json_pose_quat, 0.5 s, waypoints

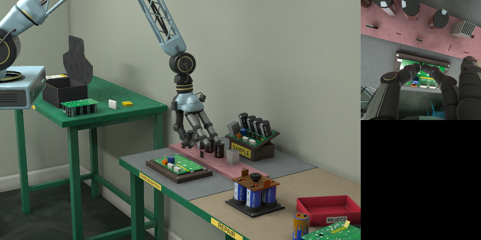R 705 -5 93, 9 -9 -99, 65 -75 12, 1, tips 0 -13 176, 30 109 169, 0 12 178, -30 116 165. Base. Camera 537 -2034 748, 6 96 -27, 100 -7 0
{"arm": {"position": [0.705, -0.005, 0.093], "rotation": [0.057, 0.935, 0.348, 0.025], "gripper": 0.001, "thumb": [0.000, -0.013, 0.176], "index": [0.030, 0.109, 0.169], "middle": [0.000, 0.012, 0.178], "ring": [-0.030, 0.116, 0.165]}, "base": [0.000, 0.000, 0.000]}

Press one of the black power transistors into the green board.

{"arm": {"position": [0.698, -0.046, 0.093], "rotation": [0.061, 0.996, 0.063, 0.008], "gripper": 0.000, "thumb": [0.000, -0.010, 0.174], "index": [0.030, 0.115, 0.165], "middle": [0.000, 0.006, 0.176]}}
